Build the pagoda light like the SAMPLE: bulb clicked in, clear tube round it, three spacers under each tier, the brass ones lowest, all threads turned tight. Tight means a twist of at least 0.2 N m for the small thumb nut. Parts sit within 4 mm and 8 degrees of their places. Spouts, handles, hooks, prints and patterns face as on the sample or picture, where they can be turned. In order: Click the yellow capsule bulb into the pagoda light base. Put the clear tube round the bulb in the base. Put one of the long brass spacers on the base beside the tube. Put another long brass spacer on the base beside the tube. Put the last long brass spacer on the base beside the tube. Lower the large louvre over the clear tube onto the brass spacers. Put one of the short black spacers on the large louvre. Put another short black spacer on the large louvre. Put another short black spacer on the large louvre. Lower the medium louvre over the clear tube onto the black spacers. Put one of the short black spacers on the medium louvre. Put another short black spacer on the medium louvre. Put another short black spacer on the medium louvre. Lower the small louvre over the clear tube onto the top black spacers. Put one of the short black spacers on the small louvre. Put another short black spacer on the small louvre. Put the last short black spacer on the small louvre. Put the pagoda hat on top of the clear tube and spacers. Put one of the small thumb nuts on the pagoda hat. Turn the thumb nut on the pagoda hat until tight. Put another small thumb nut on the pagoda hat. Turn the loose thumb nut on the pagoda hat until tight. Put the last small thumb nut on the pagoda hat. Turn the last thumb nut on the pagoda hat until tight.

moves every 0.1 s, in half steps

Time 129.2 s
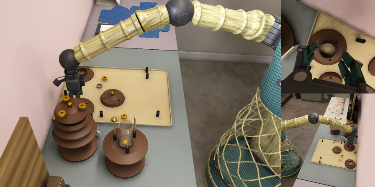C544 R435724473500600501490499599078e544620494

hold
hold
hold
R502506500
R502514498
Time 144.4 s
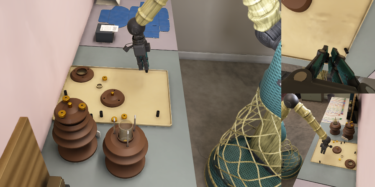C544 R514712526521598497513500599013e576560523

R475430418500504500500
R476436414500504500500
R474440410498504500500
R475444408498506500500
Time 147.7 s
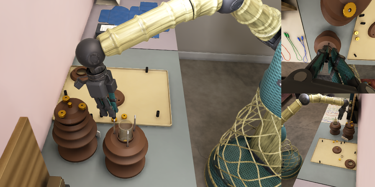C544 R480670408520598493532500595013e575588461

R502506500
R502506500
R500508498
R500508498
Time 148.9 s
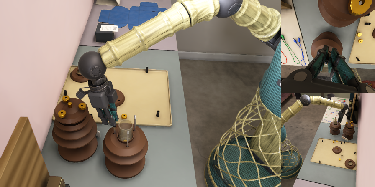C544 R480684408520598493532500595013e573591460

R500566498
R502548500
R502530500
R500510500
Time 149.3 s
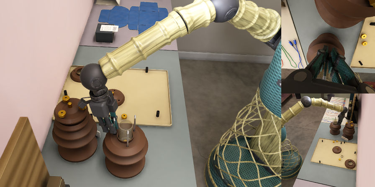C544 R480693408520598493532500595013e571595459

R500502500
hold
hold
R500500500502500500511
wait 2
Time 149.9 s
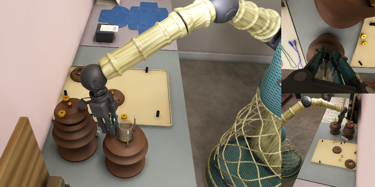C544 R480693408520598494532500595024e571596459

hold
hold
hold
R502486498
R502466500
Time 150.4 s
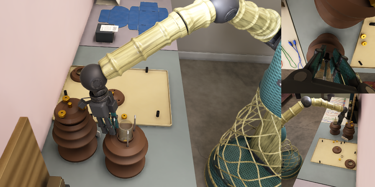C544 R480693408520598494532499595024e572595459

R500436500
R500414500
R502404502
R507406507500498500500
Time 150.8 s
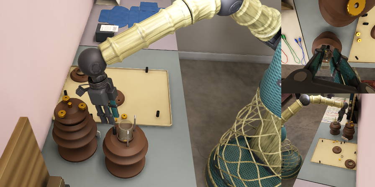C544 R480676408519598494532500595024e575589461

R525432527500490500500
R546464549500482498500e541434520
R559496566500476498500
R564518573500472500504
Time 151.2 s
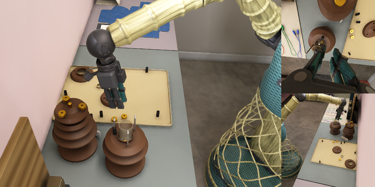C544 R489667417520598496521500598024e583575466

R566534573500468500500
R564542571500464498500
R560546568502464498500
R557550564502464498500
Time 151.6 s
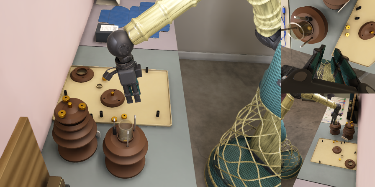C544 R502675433521598501495500600028e589564473

R554552559500464498500
R550556558500464500500
R550560558502464500500
R549562554502464498500
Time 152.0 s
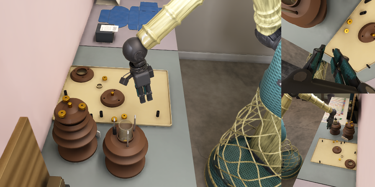C544 R514688446520598507468500595028e591559479

R547566552500464498500
R545574551500466500500
R540582546502468500500
R537586542502468500500
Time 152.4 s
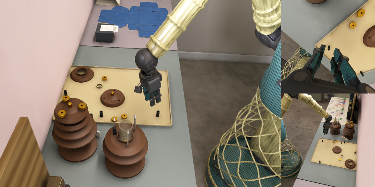C544 R524704457518598512444500583028e588560483

R529588530500472500500
R522584523500478500500
R512562514500486500500
R505538505
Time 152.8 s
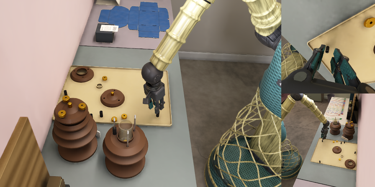C544 R528722462516598515431500572028e581566482

R502518500
R500508500
hold
hold
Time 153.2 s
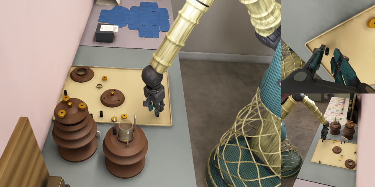C544 R529725462516598515431500572028e580568481

hold
R500506498
R500516498
R502528498
R502536498
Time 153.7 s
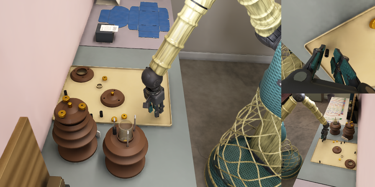C544 R529728462516598515431500572028e578570480

R500530498500498500500
R500518500500498500493
R502508500
R502504500
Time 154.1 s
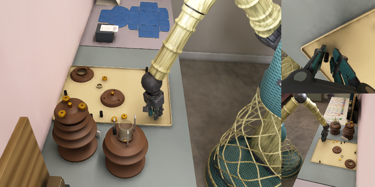C544 R529733462516598515430500572021e576573479

hold
R500500500500500500488
hold
hold
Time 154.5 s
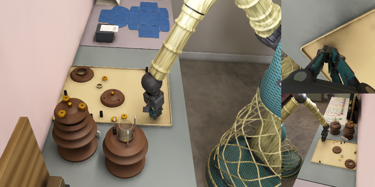C544 R529733462516598515430500572013e576573479

hold
R500500500500500500496
R500500500500500500504
hold
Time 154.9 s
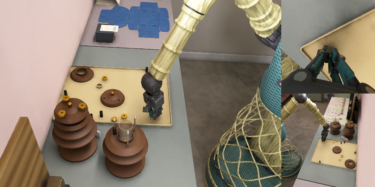C544 R529733462516598515430500572013e576573479

hold
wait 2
R500484500
R500464498
R499436494500494500500
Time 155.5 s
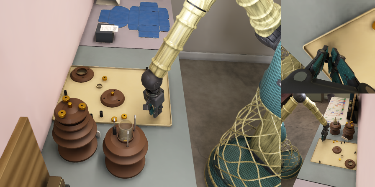C544 R529728462516598515430500571013e577571480

R498414489500488500500e547450511
R492402480500482500500e551448510
R488400467502478500500e545454510
R482402456502474500500e539464509
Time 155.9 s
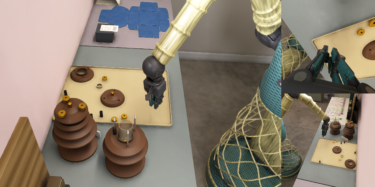C544 R526706456512598517420500560013e587560483

R479408449500472498500e533472506
R476414443500470498500e524482502
R473418436500470500500
R471422429500468500500
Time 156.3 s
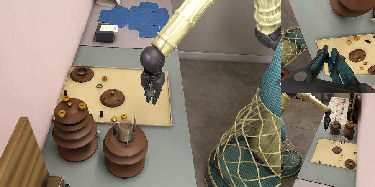C544 R521687443509598520409500541013e593555483

R471428425500468500500
R468436421500468500500
R467442418500468500500
R465446416500468500500
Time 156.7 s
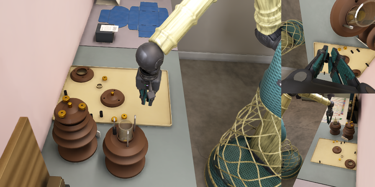C544 R514673426504598522402500518013e593557480

R464450412498468500500
R462456407500470500500
R461464407500472502500
R461472403500472502500
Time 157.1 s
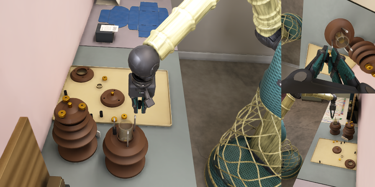C544 R505663406499597522400500495013e589565472

R461482403498474500500
R464506410498478500500
R468526423500484502500
R480536454500490502500
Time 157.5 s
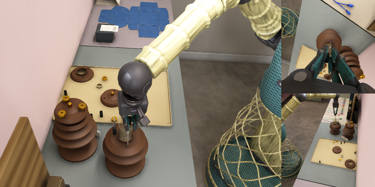C544 R498665389496597522402500481013e583579460

R493532482
R500520498
R502508500
hold
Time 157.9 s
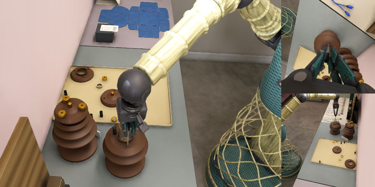C544 R498669388495598521402499480013e582582458

R500502500
hold
hold
hold
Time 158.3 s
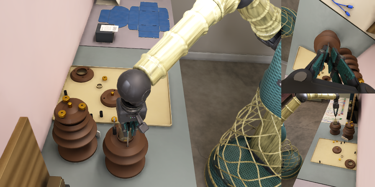C544 R497669388495598521402500480013e582582458

R502504498
R502508500498500500500
R500510500
R500508500
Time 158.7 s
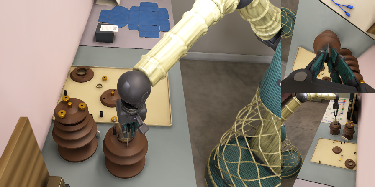C544 R497671388495598520402500480013e581582459

R500508500
R500508500
R500506500
R500506500
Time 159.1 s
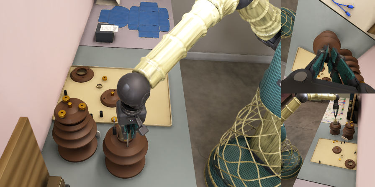C544 R497672388495598521402500480013e581583458

hold
hold
hold
R502510500
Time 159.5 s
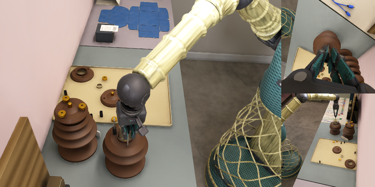C544 R497673388495598521402500480013e581583458

R502522500
R500544500
R500560500
R500570500
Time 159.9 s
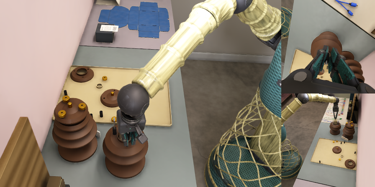C544 R497683388495598521402500480013e580586457

R500566500
R500550500
R500528500
R502512500
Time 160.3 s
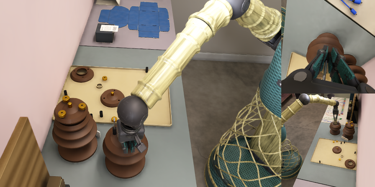C544 R497693388495598521402500480013e578590455

hold
hold
hold
R500500500500500500511
hold
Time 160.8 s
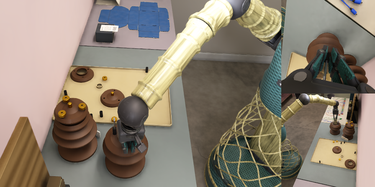C544 R497693388495598521402499480021e578590455

hold
hold
hold
hold
R500486500
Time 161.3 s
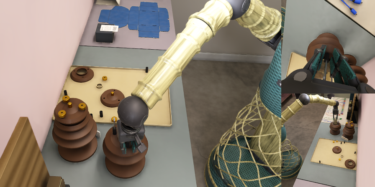C544 R497693388495598521402500480024e578590455

R500466500
R500436500
R502412500
R500398500
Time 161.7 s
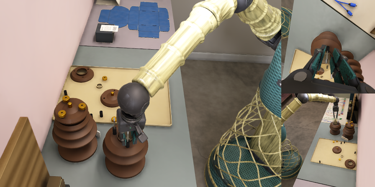C544 R497678388495598520402499480024e580585457

R499400508
R487422534500492500500
R476450563500482500500
R466480585500474498500
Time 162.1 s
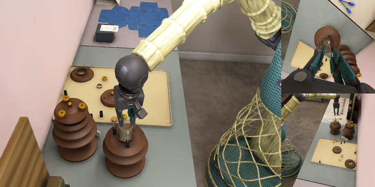C544 R494663397493598520404499471024e582577465

R462502595500470498504
R462520595500466500500
R465528591502464500500
R467534587502464500500
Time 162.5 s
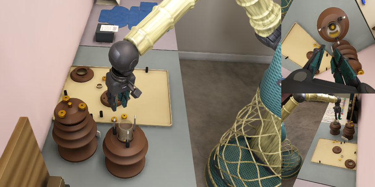C544 R486668418489598518415500447028e577571480

R468538584500464500500
R469542578500464500500
R471546576500464500500
R473550570500464502500
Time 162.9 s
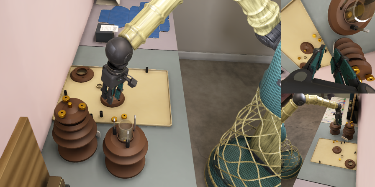C544 R479678435484598514433500426028e572570495

R475554569500464502500
R475560567502464500500
R476564565502464500500
R476572561500464500500
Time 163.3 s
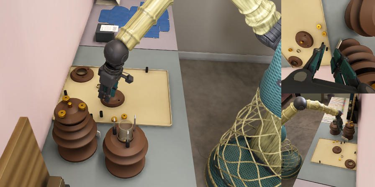C544 R473692449481598510456500410028e565574508

R479578559500464500500
R480586551500466500500e461544554
R484592544500468500500e461550546
R488596532500472500500e464552530
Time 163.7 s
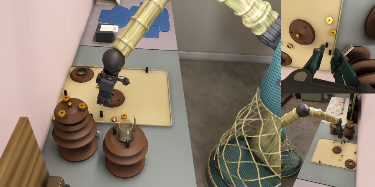C544 R469711460479598505480500402028e557583519

R494590521500476502500
R498566510500486502500
R500538502500494500500
R500516500
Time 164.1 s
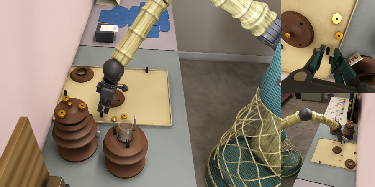C544 R468724462479598503489500401028e552591521

R502508500
hold
hold
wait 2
R500506500
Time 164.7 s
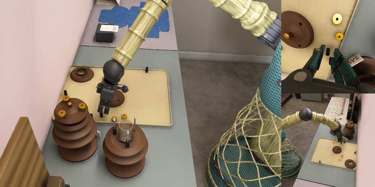C544 R468725462479598503489500401028e551592521

R500516498
R500528498
R500534498
R502530500
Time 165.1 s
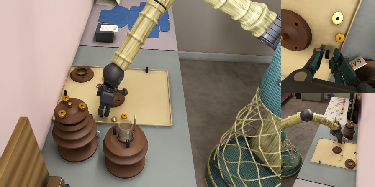C544 R468730462479598503489500401028e550595519

R502520500500500502493
hold
R502502498
hold
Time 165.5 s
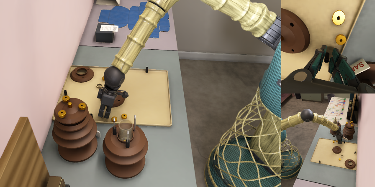C544 R468733462478597502489500401021e549596518

R500500500500500500488
hold
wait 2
R502500498500500500496
R502500500500500500504
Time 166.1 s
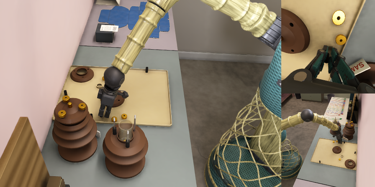C544 R468733462478598502489500401013e549596518

R500500500
hold
hold
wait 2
R500484500
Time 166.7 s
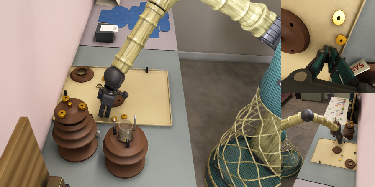C544 R468733462478598502489500401013e549596518

R502462498500498500500
R505430495500492500500
R510408490500486500500
R516396481500480498500
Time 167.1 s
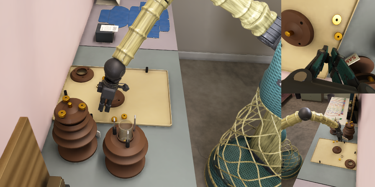C544 R469720461478597501495500400013e553589523

R522396470500474498500
R528400460500472500500
R535404454500470500500
R540408449502468500500e522470523
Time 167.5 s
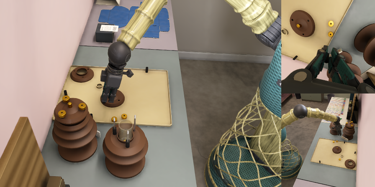C544 R475698453478597496516500401013e559579529

R543414443500468498500e519476518
R546420439500466498500e519476510
R549426434500466500500
R554430429500468500500
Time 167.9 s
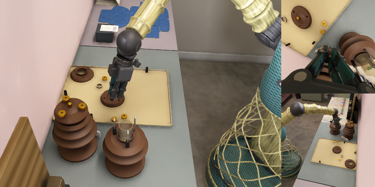C544 R485680440479597492540501408013e564574531

R559436426500470498500
R559444424498470498500
R560454422498472500500
R560470422500476500500
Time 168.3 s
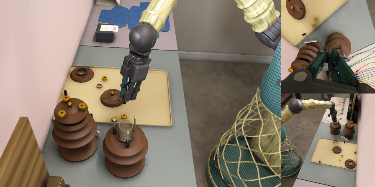C544 R498667423482598487559500420013e567570527

R556488427500482500500
R538508452498490500500
R516522481498496500500
R502520498
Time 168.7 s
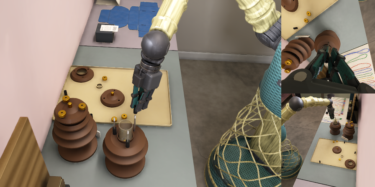C544 R506668413483598486566501425013e568569520

R498508500
R500500498
hold
hold
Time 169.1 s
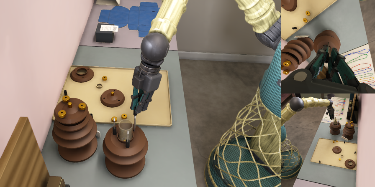C544 R506669412483597485566500425013e567569520

hold
R500502500
R502506498
R502510498
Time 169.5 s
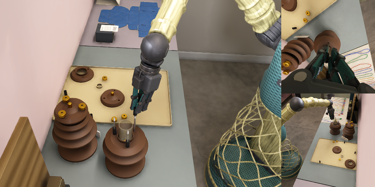C544 R506670412483597485566500425013e567570520

R500510498
R500508500
R502506500
R502508500
